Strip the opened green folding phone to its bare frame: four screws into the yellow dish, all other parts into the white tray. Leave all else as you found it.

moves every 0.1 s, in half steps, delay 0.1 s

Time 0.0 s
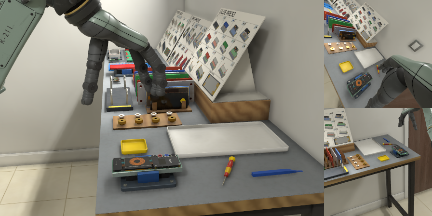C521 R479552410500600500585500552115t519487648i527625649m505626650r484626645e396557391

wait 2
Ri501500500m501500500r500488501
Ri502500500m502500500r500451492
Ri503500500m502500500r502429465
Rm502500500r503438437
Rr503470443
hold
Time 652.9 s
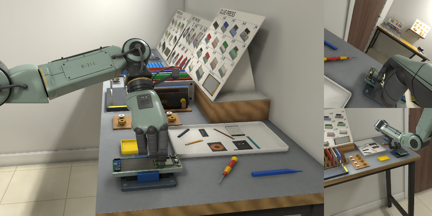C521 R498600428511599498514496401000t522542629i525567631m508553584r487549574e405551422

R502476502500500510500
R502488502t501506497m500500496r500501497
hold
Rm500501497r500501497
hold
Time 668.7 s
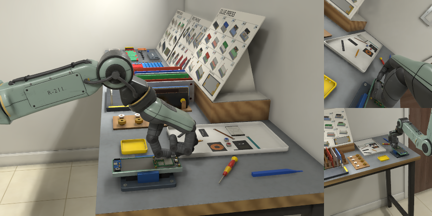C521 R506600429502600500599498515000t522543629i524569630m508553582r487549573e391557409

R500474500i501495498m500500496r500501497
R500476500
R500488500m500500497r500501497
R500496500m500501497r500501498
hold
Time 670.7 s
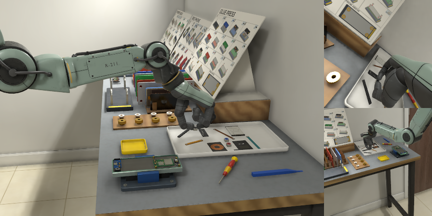C521 R524604477501600499599499513000t522543629i525569631m508554576r487552568e417545429

R500518500t500503499i500497499
Rt500501500i500499500
Rt500499500i500501500
hold
Rt500498500i500502500
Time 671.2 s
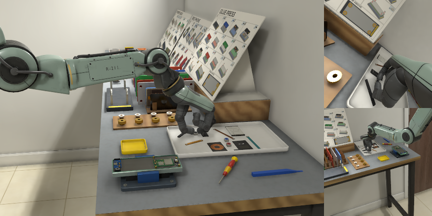C521 R525607477502600500599498513000t522543629i524569631m508554576r487552568e418544430

Rt500497500i499503500m500499503r500499502
Rt500496500i499505500m500499507r500498506
Rr500499506
Rm500500507r500499507
Rm500500507r500499506
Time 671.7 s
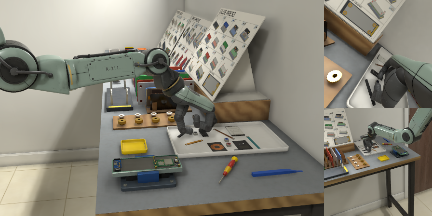C521 R525607477502600500599498513006t522538629i524574631m508553582r487550573e417544430

Rm500500506r500498505
hold
Rm500500502
Rr500500501
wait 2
R500482498
R498464492500502500500t500498500i500501500
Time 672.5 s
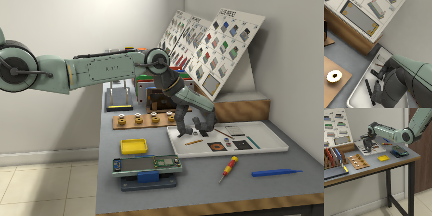C521 R525607477502600500599498513007t522538629i524575631m508552589r487548580e417544430

R487452470502516498500t500495499i499505499
R476452447504532498500t500491501i499508499
R470462435506544496500
R470476429506552496500t500496500
R467490423506562496500
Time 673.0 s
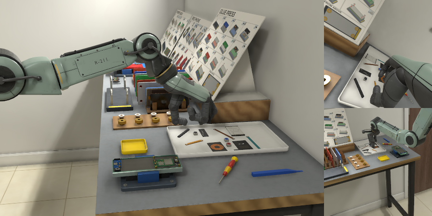C521 R520596467505600503600495492018t522530630i523582630m508552589r487548580e410549425

R463496415506570494500
R459500411506574494500
R459500411506576494500
R459498411506576494500
R461500413506574496500
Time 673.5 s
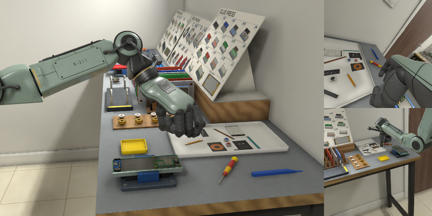C521 R510594444513599505574494433019t522529629i523583630m508552589r487548580e401553421

R466506425506566496500
R472512439504556496500
R478518449502548498500
R483522461502538500500
R491514478500522500500
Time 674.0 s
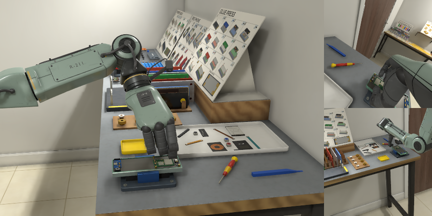C521 R502596425520598502524497403019t522529629i523583630m508552589r487548580e400554419

R496504492500508500500
hold
hold
R502508500
R502516500
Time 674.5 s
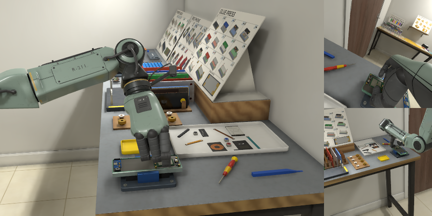C521 R500598422521598501514498401019t522529629i523583630m508552589r487548580e401553418

R500516500
R500510500
hold
R498504502
Rt501500500
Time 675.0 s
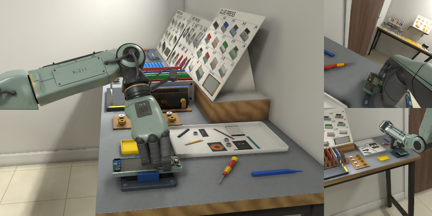C521 R501601422521598501514498401019t522530629i523583630m508552589r487548580e401553418

R500504500i500500501
hold
Rt500499500i500501501
Rt500501500i500499501
Rt499505500i500496501
hold
Rt500504500i501496500
Rt500498500i500495500
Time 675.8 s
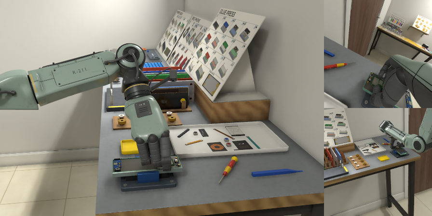C521 R501601422521598501514498401015t522532629i523580630m508552589r487548580e401553418

hold
Rt500499500i500499500
Rt500503499i500498499m500500498r500500498
Rt501505498i501497498m500500496r500500496
hold
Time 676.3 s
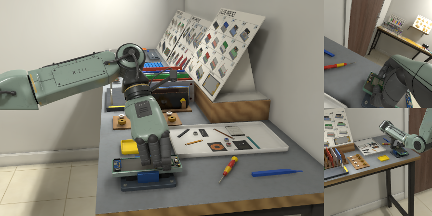C521 R501601422521598501514498401014t522531629i523577630m508552589r487548580e401553418

Rt501505499i501495499m500500496r500500496
Rt500504499m500500496r500500497
R500502500m500500496r500500497
R500500500m500500496r500500497
R500496500
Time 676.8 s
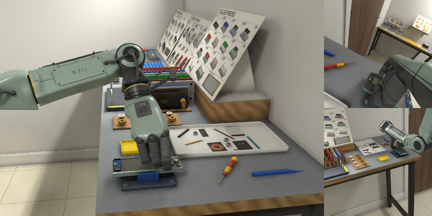C521 R500601422521598501514498401013t522533629i524578630m508553582r487549574e401553418

R500492500498500502500i500494498m500500496r500501497
R500484500498502506500t500506497i501493497r500501497
R502476500500502512500
R504474500499500518500m500501498r500501498
R502484500
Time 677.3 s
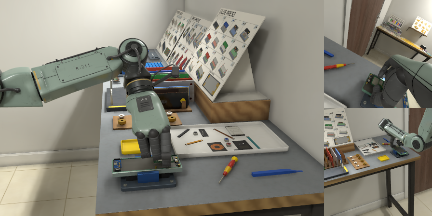C521 R500598422516599500514498401013t522533629i523578631m508553578r487550569e404552419

R500494502498500504500
Rr499502499
hold
R502498500500496500500
R512494510500478500500
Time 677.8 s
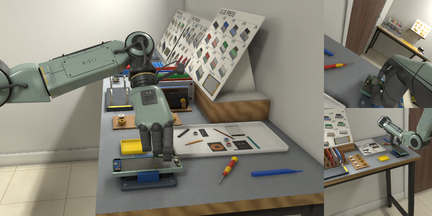C521 R500595422511599499514497401014t522533629i524578631m508554576r486552568e407551421

R519490521500458500500
R527492533500442500500
R533496541500432500500
R539500545502426500500
R542508547502426498500
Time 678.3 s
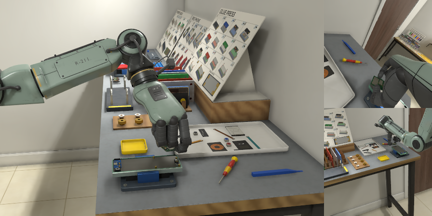C521 R506594429509600503554497416014t522533629i524578631m508554576r486552567e403553419

R544510551502426498500
R542508551502426498500
R540506547502430498500
R537508543502434498500
R535516541502442498500
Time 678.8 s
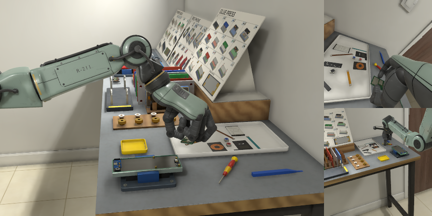C521 R518596443504600508595498470014t522533629i524578631m508554576r486552567e404552417

R535526539504452498500
R529536535504464498500
R523542529502476498500
R513538518502486498500
R506526508t500505498i501494498
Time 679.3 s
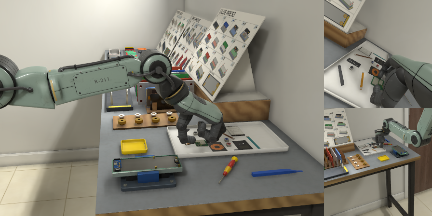C521 R526604453501600510599498510014t522533629i524578631m508554576r486552567e413549417

R500514500t500502499i500497499
Rt500499500i500501500
R500502500
hold
Rt500497500i500504500m500499503r500499503
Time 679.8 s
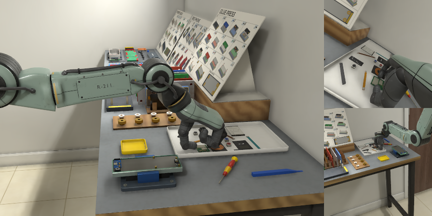C521 R527608454501599511599497513015t522532629i524578631m508554576r486552567e413549417

Rt500494500i499507499m500500507r500499506
Rt500495500m500500507r500499506
Rt500498500i499504500m500500507r500499506
Rm500500506r501499505
Rm500499506r501498505
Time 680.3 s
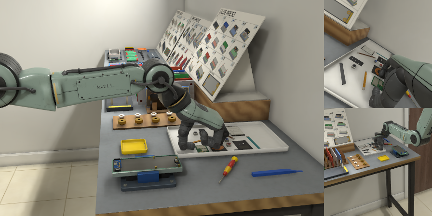C521 R527608454502599511599497512023t522527629i523585630m508553584r486551574e413549417

Rr501498504
hold
hold
R498480498t500503500i500497500
R494460494t500506500i501494500
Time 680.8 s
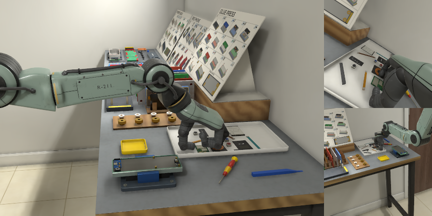C521 R527608454502599511599497512022t522527629i522586631m508552589r487548580e413549417

R483446473498500500500t500509500i501491500
R470444449496500500500t500510500i501490500
R454458424494498500500i500495500
R445480410490498498500t500505500i501495500
R445496410488498498500t500494499i500497499
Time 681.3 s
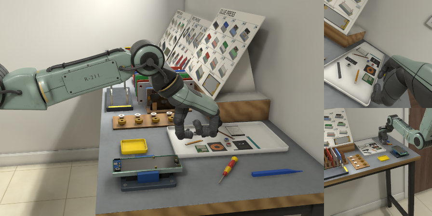C521 R520595444503600508599496513006t522538629i524575631m508552590r487548580e406552413

R453508422490498500500t501501497i502491496m500500497r500500498
R462518439494500500500t500497500i500498500m500501500r499500500
R473522455496500500500t500502500m500500501
R487514476t499502501i499503502m500500502r500500501
Rt500502499i500499499
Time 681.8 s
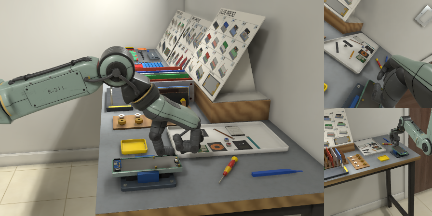C521 R508597424505600501599495514005t523538629i524570630m508553589r486548579e392556408

Rt501508496i502492496m500500497r500501497
Rt500502500i500501500m500501500r500500501
Rm500500501r500500501
Rm500500502
R500502500
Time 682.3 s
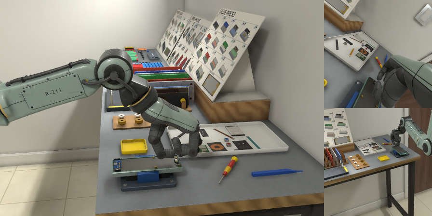C521 R508598423504600501599496514000t523542628i525570630m508553589r487548579e392557407

R500508500
R500514500
R500512500
R498508500
hold
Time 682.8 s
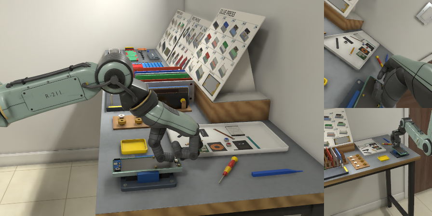C521 R508600423504600501599496514002t522541628i524572630m508552590r487548580e391557407

R500502500
hold
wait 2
Rt500504500i500497500
Rt500506500i500496500
Ri500496500
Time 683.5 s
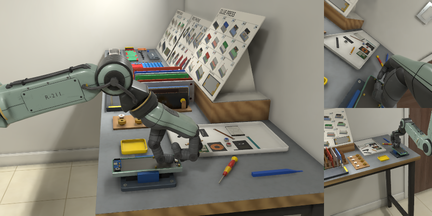C521 R508601423504600501599496514001t522542628i524571630m508552590r487548580e391557407

Rt500499500i500499500
Rt500502498i500498498m500500498r500500499
Rt501504497i501496497m500499496r500500496
Rt501503498i501497498
Rt501504498i501497499m500500496r500500496
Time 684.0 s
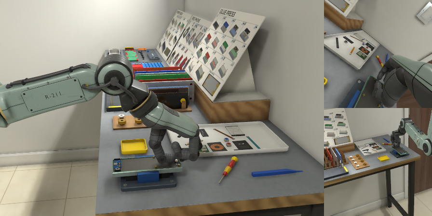C521 R508601423504600501599495514000t522544629i524570630m508552588r487548579e391557407

Ri500498500m500500496r500500497
Rm500500496r500500497
Rm500500496r500500497
Rt500504498i500497499m500500496r500501497
R500498500m500500496r500501497
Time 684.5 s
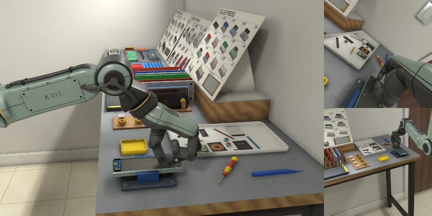C521 R508601423504600501599496514000t522544628i525568630m508552582r487549573e391557407

R500494500m500500497r500501497
R500484500
R500472500m500501498r500501498
R500472500
hold
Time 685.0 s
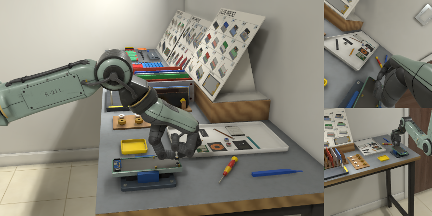C521 R508597423505600501599495514000t522545628i525568630m508552577r487550569e391557407

Rm500501499r500501499
R500500500
hold
R506496510
R515490529
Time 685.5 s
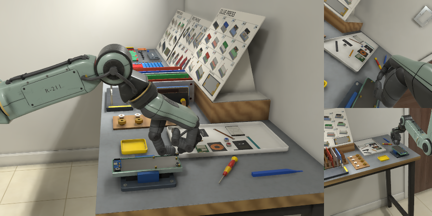C521 R508596423504600501599496514000t522545628i525568630m508554576r487551568e392556407

R528490551
R540494571
R547498586498502500500
R549504596
R551508600
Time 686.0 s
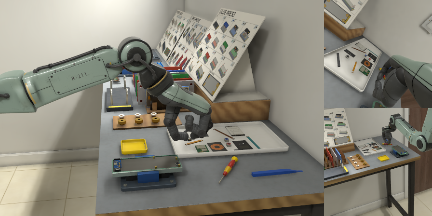C521 R518594441504600500599496513000t522545628i525568630m508554576r487551568e402554412

R553508598
R551508596
R551508596502502498500
R545516586
R536528567
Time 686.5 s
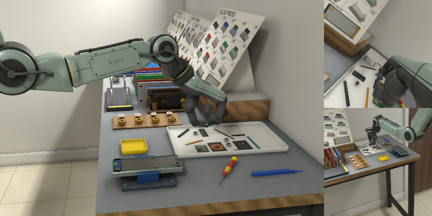C521 R532597468504600500599496512000t522545628i525568630m508554576r487551568e419544425

R524536547
R517538533
R511536518
R504528508
R500518502t501502499i501498499
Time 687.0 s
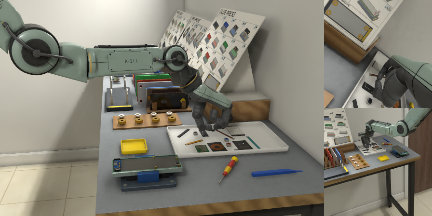C521 R537606479504600500599496512000t522545628i525568630m508554576r487551568e429536434

Rt501500500i500499500
Rt500499500i500501500
R500500498
Rt500498500i500502500
Rt500495500i499505500m500499506r500498505
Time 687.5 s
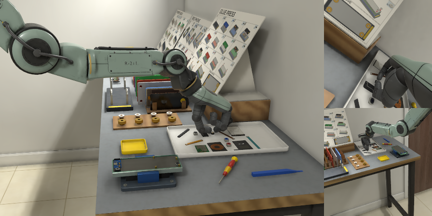C521 R537608479504600500599496512000t522544628i525569630m508554576r487551568e429535434

Rm500498509r500499506
Rm500499510r500499508
Rm500500507r500499507
Rm500500503r500499506
Rm500500503
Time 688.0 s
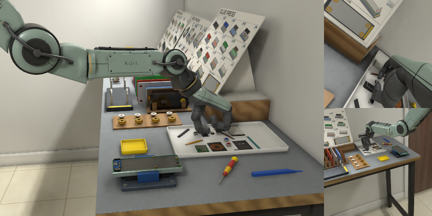C521 R537608479504600500599496512005t522539628i524574630m508552587r487549577e429536434

hold
hold
hold
R498480498t500502500i500498500m500501501
R496460490t500503499i500498499m500501500
R487452470t500501500i500500501m500500501
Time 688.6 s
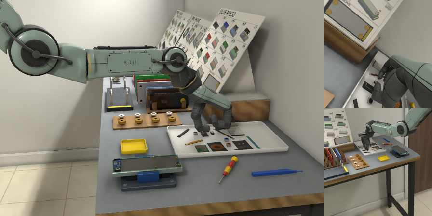C521 R537605478505600500599495512004t522540628i524573630m508552589r487549579e429536433

R476454451t500501500i500499500
R466462431t501505498i501495498m500500498r500500498
R457474411500498502500t500499500i500499500m499500500r500499500
R447488396t500503499i500497499m500500499r500500499
R446496390t500498502i500502502m500500501r500500501
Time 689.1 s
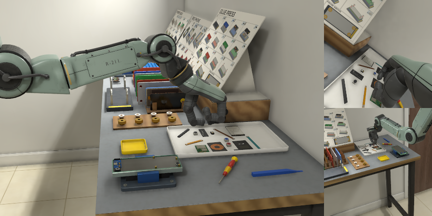C521 R528595460505600501599495513000t522543627i524570629m508552589r487548579e417546424

R446500388i500501501m500500501r500500501
R446500388
R447502396498498502500t500499500
R453506408
R462514425
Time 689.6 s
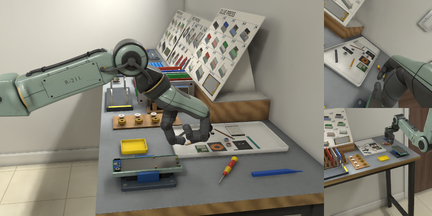C521 R514594431505600501599495514001t522542629i524571631m508552590r487548580e399554411

R472522441
R483522463
R492510486
R498502496
R500500500500500500500
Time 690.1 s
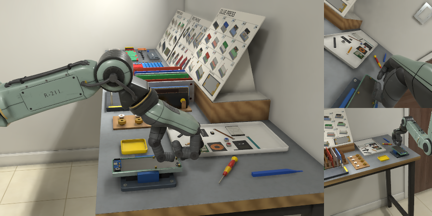C521 R508598420504600500599496514001t522541628i524571631m508552590r487548580e392556407

hold
hold
R502506500
R502514500
R500514500
R500510500
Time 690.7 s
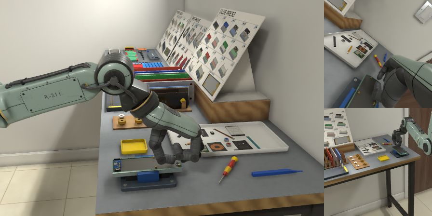C521 R508600420504600500599496514001t522541628i524571631m508552590r487548580e392556407

hold
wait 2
Rt500504500i500497500
Rt500505500i500495500
Ri499500500
Rt500499500i500499499
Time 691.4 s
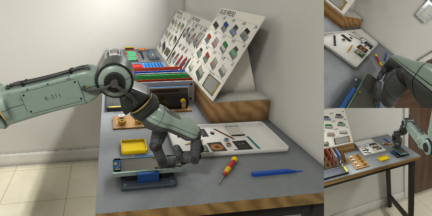C521 R508601420504600500599496514000t522544629i524570631m508552590r487548580e392556407

Rt500502499i501497498m500500498r500500499
Rt500503498i501494497m500499496r500500496
hold
Rm500500496r500500496
Rm500500496r500500497
